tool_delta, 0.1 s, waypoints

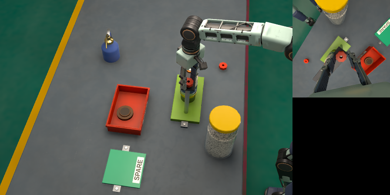R 122 1176 944, 1 100 0, -71 0 -70, 47. Camera 1416, -3 80 59, 100 4 0

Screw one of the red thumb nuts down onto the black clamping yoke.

R500499500500500500453
